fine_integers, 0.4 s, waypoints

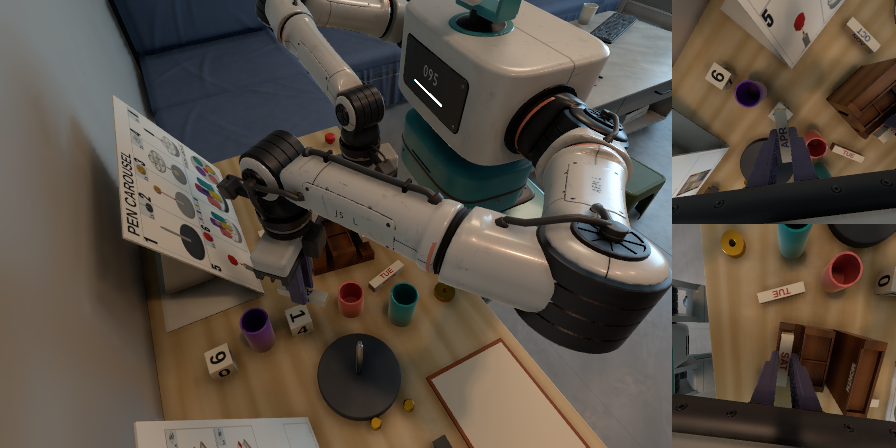R 300 59 831, 0 3 -100, 100 -3 0, 17. L 461 210 888, 0 0 -100, -62 -79 0, 17. Base. Camera 493 527 1404, -19 -63 -75, -94 33 -4
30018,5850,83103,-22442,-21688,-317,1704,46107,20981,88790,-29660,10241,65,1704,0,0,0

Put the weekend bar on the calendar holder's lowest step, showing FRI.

29992,5853,82273,-22464,-21677,-316,915,46126,20963,88815,-29661,10240,62,916,51,-5,-3
